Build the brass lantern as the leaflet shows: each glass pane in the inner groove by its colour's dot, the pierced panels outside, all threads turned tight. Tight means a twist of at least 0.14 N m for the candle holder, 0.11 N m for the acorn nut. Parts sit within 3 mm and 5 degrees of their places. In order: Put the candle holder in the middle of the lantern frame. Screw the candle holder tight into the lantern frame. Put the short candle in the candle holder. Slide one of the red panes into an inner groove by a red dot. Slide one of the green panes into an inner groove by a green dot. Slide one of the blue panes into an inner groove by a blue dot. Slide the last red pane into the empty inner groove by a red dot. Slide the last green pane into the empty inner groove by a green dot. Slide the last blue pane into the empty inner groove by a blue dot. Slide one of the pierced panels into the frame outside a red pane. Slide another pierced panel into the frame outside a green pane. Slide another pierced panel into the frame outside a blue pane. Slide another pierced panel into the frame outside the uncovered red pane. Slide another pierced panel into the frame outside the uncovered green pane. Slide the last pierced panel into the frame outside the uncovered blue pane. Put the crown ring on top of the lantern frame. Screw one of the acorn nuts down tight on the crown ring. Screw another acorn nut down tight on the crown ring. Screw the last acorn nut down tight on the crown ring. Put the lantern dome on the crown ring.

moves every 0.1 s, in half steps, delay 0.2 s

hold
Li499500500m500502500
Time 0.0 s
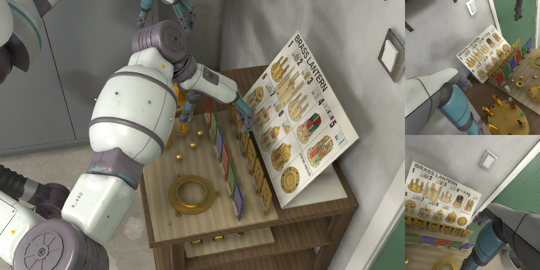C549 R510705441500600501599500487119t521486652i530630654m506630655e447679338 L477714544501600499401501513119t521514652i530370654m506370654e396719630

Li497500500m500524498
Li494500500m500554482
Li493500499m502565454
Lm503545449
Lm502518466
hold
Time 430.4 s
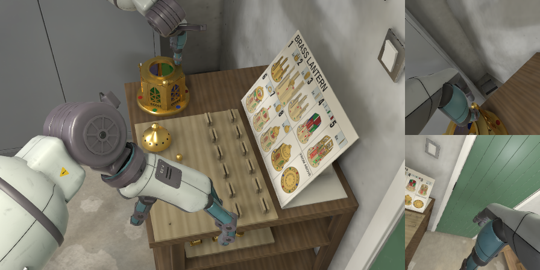C549 R493671352500600500599500486119t521486652i530630654m506630655e395632266 L487743545501600499499499400011t521464654i523420654m508446593e396655579

L500500500500502502500t500497500
L500500500502504502500t500494500i500503501
L500500500502508502500t500494500e500490502
L500500500500514500500t500495500i501505500
L500500500500524500500t500498499
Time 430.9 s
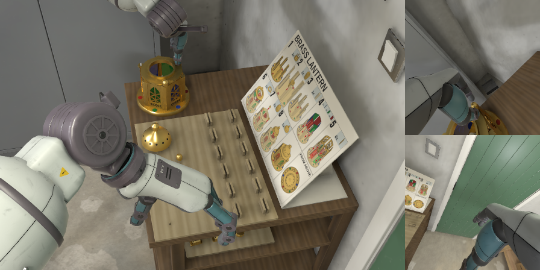C549 R493671352500600500599500486119t521486652i530630654m506630655e395632266 L487743545500600500496500400006t521460654i523422655m508446593e396654579

L498502502500536500500t501494498i501506498m500500499
L500500502498554500500t501489496i502511496m500501496e458480530
L500500502498570500500t501486496i502513496
L500500500498586498500t501486496m500500496e426476543
L500498500498600498500m500500496
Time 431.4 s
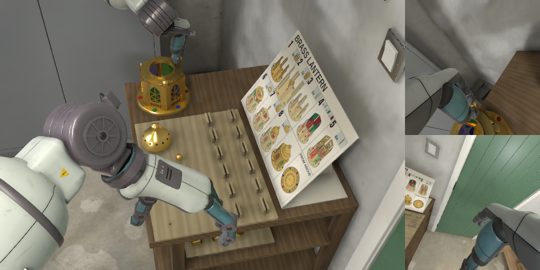C549 R493671352500600500599500486119t521486652i530630654m506630655e395632266 L487743545499600500455500411002t522459653i524426654m508447590e388650585

L498498502496604499500t501486496m500500496e416476541
L498500502496600499500m500500496
L500500500496588499500e445474524
L500500500496578499500m500500496
L500500500496566499500e487466504
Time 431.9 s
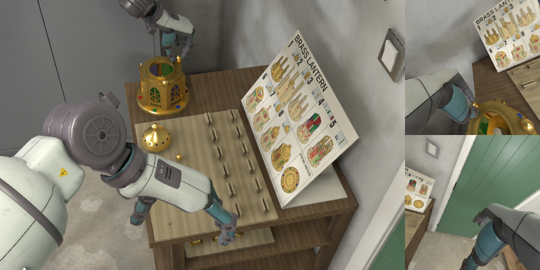C549 R493671352500600500599500486119t521486652i530630654m506630655e395632266 L487743545499600501404499473001t522457653i524425655m509446584e370643594

L500500500496554499500t501488496m500499497e506456497
L500500500496546501500
L500500500498542500500
L502500500498540500500m500499499
L502500500498540500500e496530503
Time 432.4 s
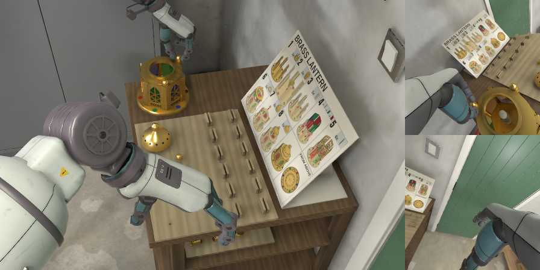C549 R493671352500600500599500486119t521486652i530630654m506630655e395632266 L488742545500600500404500527002t521457653i524425655m509445580e371634593

L502500500500540500500e485562507
L500500500500546500500e487576504
L500500500498552500500e496578499
L502500500498558500500
L502500500498564500500
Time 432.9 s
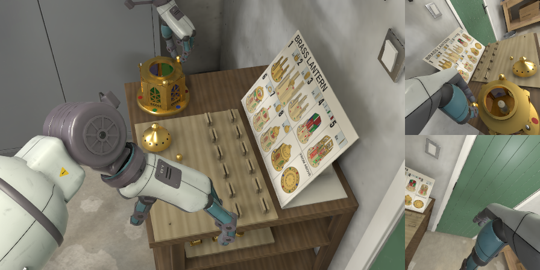C549 R493671352500600500599500486119t521486652i530630654m506630655e395632266 L488742545500600501426500567002t521458653i524425655m509444579e369648594

L500500498500574502500
L500500498500584502500
L502500498500594502500e585522453
L502502498500600502500
L502500498501592504500e594504443
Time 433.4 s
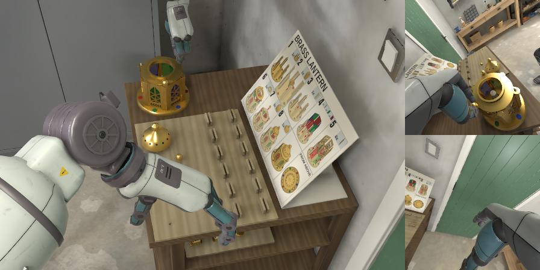C549 R493671352500600500599500486119t521486652i530630654m506630655e395632266 L488743545501600500480500598002t521457653i524425655m509444579e383658586

L500500498503566504500
L500500498505542503500
L500500500505532503500
L500500500503524504500
L500500500502514502500
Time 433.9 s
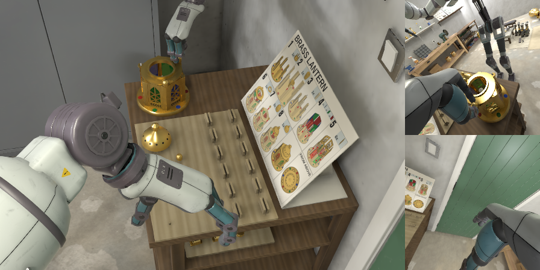C549 R494671352500600500599500486119t521486652i530630654m506630655e395632266 L488743545501600499543500590003t521458653i524426655m509444579e398659577

hold
hold
L498500500502498502500t501489497i501510496
L498498500502494502500t501495499i501504499
L500496500500486500500t501500500i500499500e491492508
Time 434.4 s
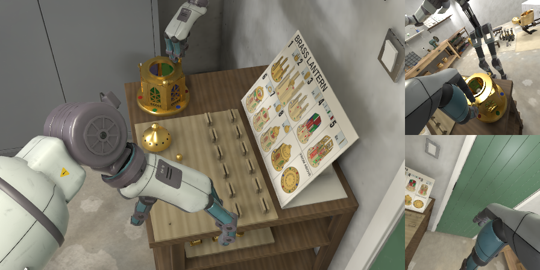C549 R493671352500600500599500486119t521486652i530630654m506630655e395632266 L488743544501600500551500586003t521458653i524426655m509444579e400659575

L500496500500478500500t501500500
L498496500500462500500t500501500i500499500
L498500500500444500500i500499500
L498500502500422498500t500502500i500497500e427494549
L499500504500406498500t500503499i499496500
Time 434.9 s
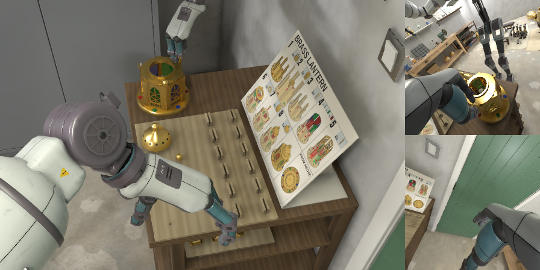C549 R493671352500600500599500486119t521486652i530630654m506630655e395632266 L488742544500600501529500596005t521460653i524425655m509444579e393659580

L499498504499402496500e406482553
L498498500499406496500t500502500m500499504
L500496500499416496500i500499500m500499506
L500500500499426496500m500501509e446468526
L500498500499436496500m500501504e465452518
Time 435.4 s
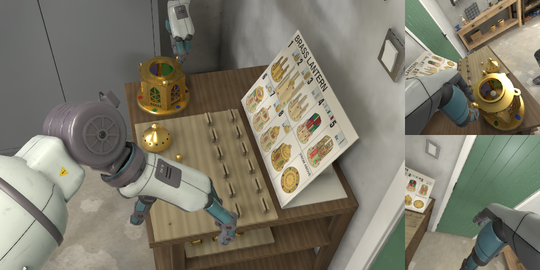C549 R493671352500600500599500486119t521486652i530630654m506630655e395632266 L488742545498600501447498585011t521463653i523420655m509444581e373653592

L498498500499446496500m500502506
L498498500499452496500m500501505e487460506
L498500498500454498500e489480506
L500498500502454498500e483510505
L500502500502456500500e479536506
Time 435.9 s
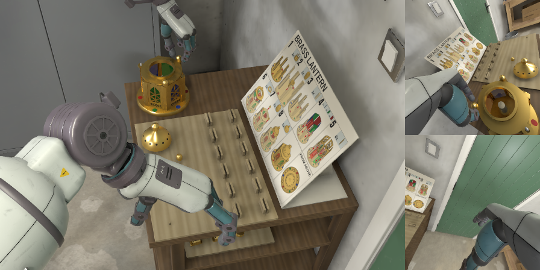C549 R493671352500600500599500486119t521486652i530630654m506630655e395632266 L488741545500600499409500541010t521464653i524420655m509446592e367643595

L502496502502464498500m500500501e480536503
L500504500502474498500
L500500500502478498500
L500504500500480500500
L500506500500488500500
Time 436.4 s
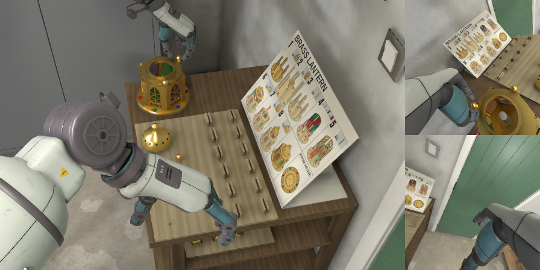C549 R493671352500600500599500486119t521486652i530630654m506630655e395632266 L488741545500600500401500513010t521464653i524420655m509446593e363650595

hold
hold
hold
L498504500t500499500
L498506500t500496500i500504500
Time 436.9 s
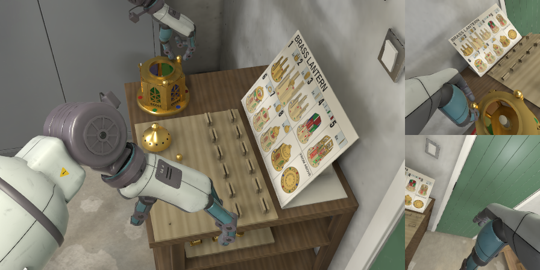C549 R493671352500600500599500486119t521486652i530630654m506630655e395632266 L488742545500600499400500506010t521464653i524420655m509446593e363651595

hold
L500502502502502500500t500496500i500504500
L500502500502504500500t500497500i500499500
L500500500500510500500t500497500i500499500
L500502500498522500500t501495498i501508498m500500499
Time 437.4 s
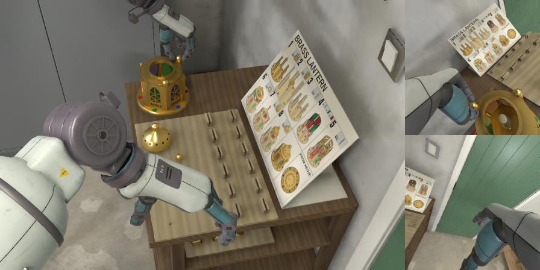C549 R493671352500600500599500486119t521486652i530630654m506630655e395632266 L487743545500600500400500507005t521459653i523423655m509446593e363652595

L500502500500532500500t501488496i502516496m500500496
L500502500500540500500t502482494i504521493e512474498
L500500502498546500500m500500496
L502500502498548500500t501482494i503520493m500500496
L502500500500548500500m500500496
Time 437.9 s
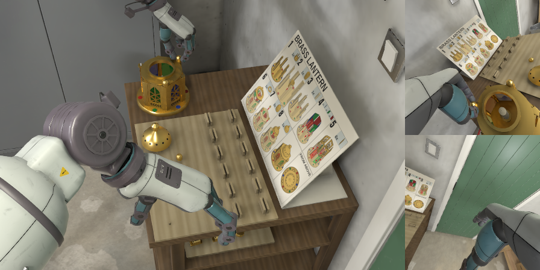C549 R493671352500600500599500486119t521486652i530630654m506630655e395632266 L488743545501600500407500538001t522457652i525425655m509446589e365647595

L502500500500548500500m500500496e507546495
L500500500498552500500
L500500500498556500500m500500496
L502500500498552502500
L502500498500544502500t500482494m500500497
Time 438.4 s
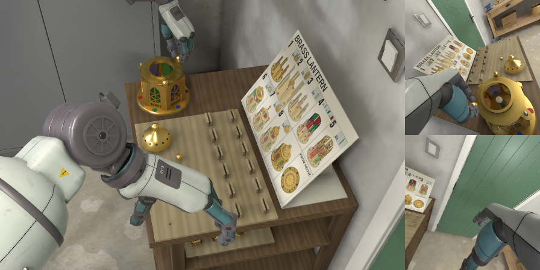C549 R493671352500600500599500486119t521486652i530630654m506630655e395632266 L488743545502600500435501576001t523457652i524425655m509446583e369656593

L500500498500530502500m500499497
L500500498
L498500498498504502500
hold
Lt497482494
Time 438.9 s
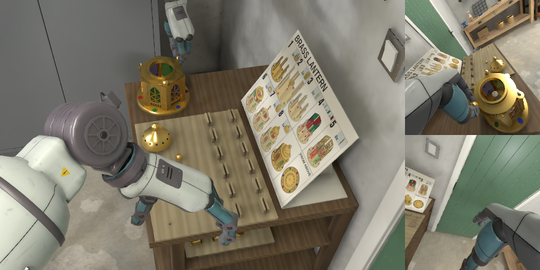C549 R494671352500600500599500486119t521486652i530630654m506630655e395632266 L488743545501600500454501589002t525457653i524425655m509445579e373659591

Lt497483494
L497498496500500500500t498492497i501509497
L497496496500498500500t501500500i500499500
L497494496500492502500t500501500
L498492498500484502500
L500494500500470500500i500499500
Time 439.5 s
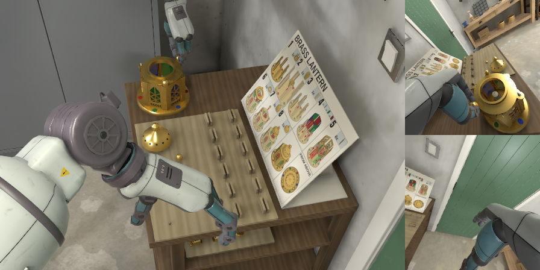C549 R493671352500600500599500486119t521486652i530630654m506630655e395632266 L488742545501600500450500586005t525459653i524423655m509445579e372659591

L500498500500454500500t500501500i500498500e470478513
L498500500500444500500t500503500i500497500
L498498500500444498500
L498502498500446498500t499502500m500501505
L500500500500448498500t498502500m500500507
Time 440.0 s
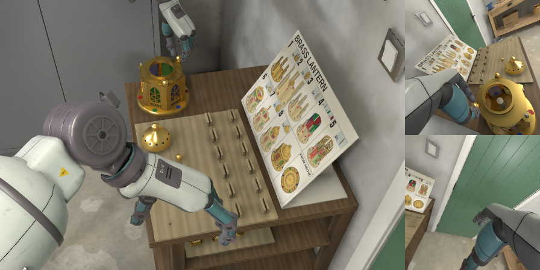C549 R493671352500600500599500486119t521486652i530630654m506630655e395632266 L488742545500600500420500560008t524461653i524421655m509445579e366653594

L500500498500448498500m500499509e481510505
L500500498500454498500t498502501m500500508e478534504
L500500500502464498500m500501506
L500498502502472498500m500501504
L500502500502474500500
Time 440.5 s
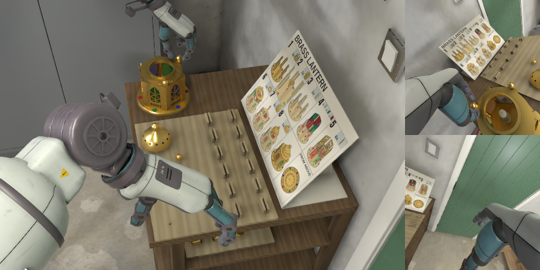C549 R493671352500600500599500486119t521486652i530630654m506630655e395632266 L488741545501600499402501518011t522464654i524420655m509446591e361656596

L500506498500480500500
hold
L500502502502498500500
hold
Lt500498500
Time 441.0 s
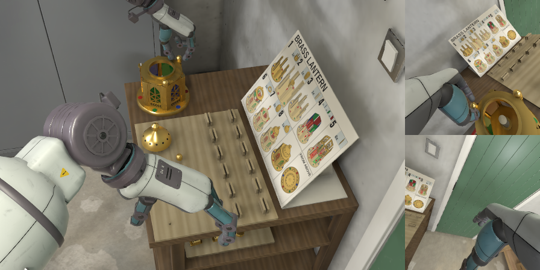C549 R493671352500600500599500486119t521486652i530630654m506630655e395632266 L488742545501600500400501506011t522464654i524420655m509446592e361658595

Lt500495500i500504500
L500504500t499494500i500505500
L500506500498500500500t499494500i500505500
Lt499499499
L500502500500504500500t501491497i501508497m500500499
L502502502500508500500t502484495i502515495m500500496
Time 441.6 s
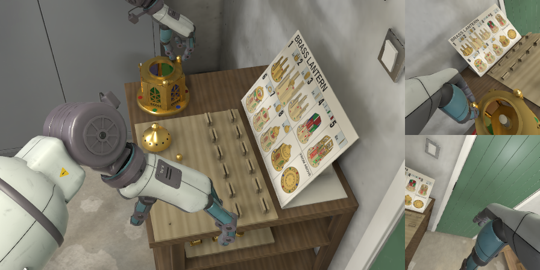C549 R493671352500600500599500486119t521486652i530630654m506630655e395632266 L488743545501600499400501506004t521460654i524424655m509446592e361658595

L500502502500516500500t503478493i504520493
L500502500500528500500m500500496
L500502500500538500500m500500496e508480499
L502502500500546500500t501480493i503520493m500500496
L502502500500550500500m500500496
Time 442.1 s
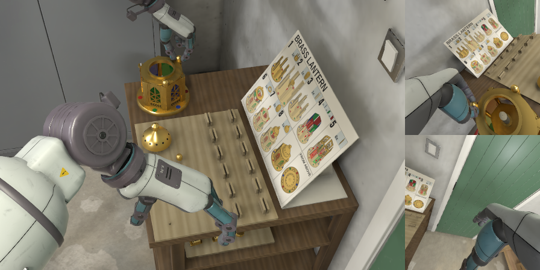C549 R493671352500600500599500486119t521486652i530630654m506630655e395632266 L487743545501600500404501526001t523457653i525425655m509446587e362656595

L502502500498552500500
L502502500498554500500m500500496
L502500500500556500500
L504500501500558500500
L504500501498552500500t498481493m500499498
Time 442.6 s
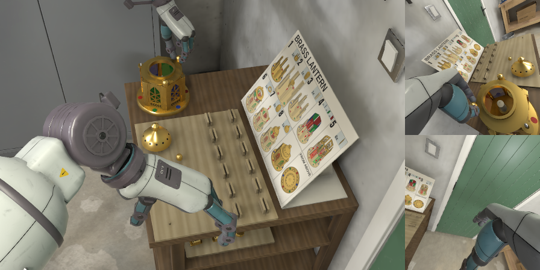C549 R493671352500600500599500486119t521486652i530630654m506630655e395632266 L487743545501600500428501569000t525457653i526426655m509446581e366658593

L504502499498544502500
L502500500500532502500
L500500498t492482493i503520492m500499499
hold
Lt490482493
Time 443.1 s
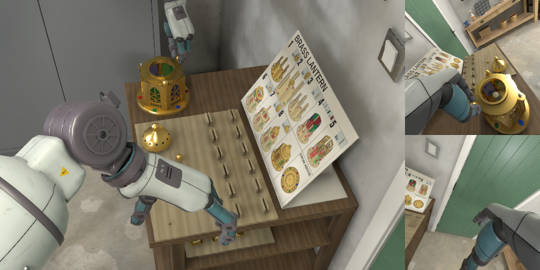C549 R493671352500600500599500486119t521486652i530630654m506630655e395632266 L488743545502600500454501589001t530456653i524425655m509445579e372662590

Lt493483495
L500500498498502502500t495492498i502510497
L500496498498500502500t500500499i500500501
L498494498500494502500t500500499i500499500
L498492498500484502500t500501500
L500494500500470500500i500499499
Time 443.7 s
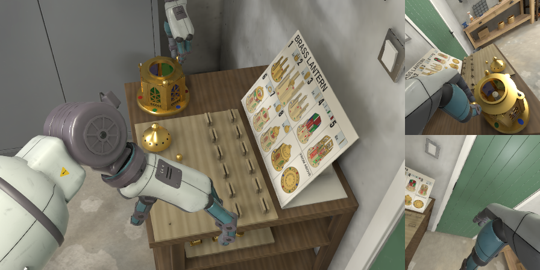C549 R493671352500600500599500486119t521486652i530630654m506630655e395632266 L488743545501600500452501588003t530458653i524424656m509444578e372662591

L500498502500454500500t500502500i500498500e468480516
L500500500500444500500t499504500i500496500m500501502
L498500500500442498500t495504500i499497500m500501506
L498500500500444498500t493504501m500502509
L498500500500446498500m500501508e475502508
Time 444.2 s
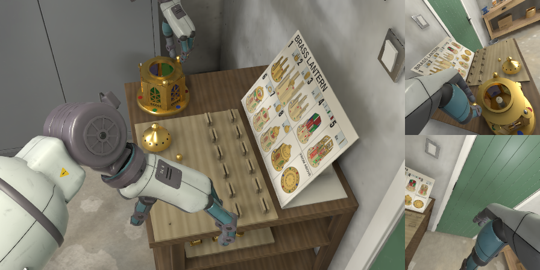C549 R493671352500600500599500486119t521486652i530630654m506630655e395632266 L488742545500600500423500564007t530461653i524421655m509445580e365657594

L500498498500448498500t496502500m500499505e474528504
L500500500500454498500m499499504
L500498502502464498500
L500500500502470498500t499500500m500500503
L500506498502474500500
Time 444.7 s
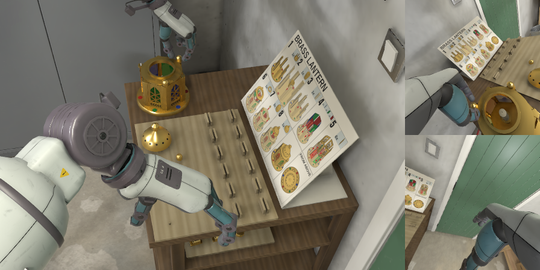C549 R493671352500600500599500486119t521486652i530630654m506630655e395632266 L488741545501600499402501519011t522464653i523420655m508445590e360660595

L500506498500482500500m500500502
hold
hold
hold
L500502500502500500500t499498500i500502500
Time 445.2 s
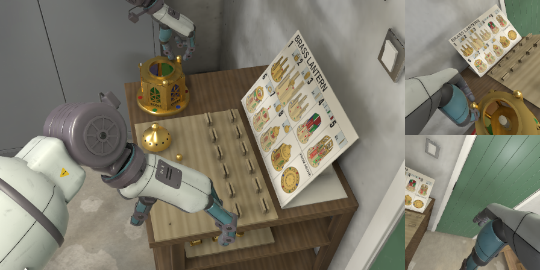C549 R493671352500600500599500486119t521486652i530630654m506630655e395632266 L488742545501600499400501506011t522464653i523420655m508445593e359662595

L500504502t500495500i501505500
L500504500
L500502500500502502500t500496500i500505500
L500500500500506502500t500500499i500501500
L500500500500510500500t501493498i501508498m500500498
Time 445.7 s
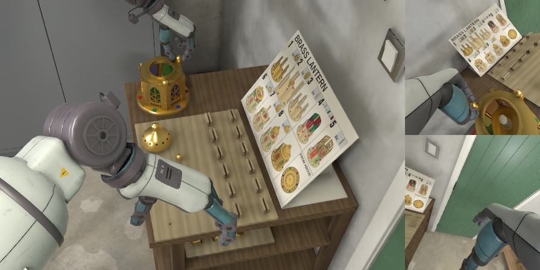C549 R493671352500600500599500486119t521486652i530630654m506630655e395632266 L488743545500600500400500507005t521460653i524424655m508445593e360662595

L500502500500520500500t502485495i503515494m500501496
L500500500500532500500t502480494i503520493
L500500500500544500500i503519493m500500496e508478501
L500500500500550500500m500500496
L500500500498552500500m500500496
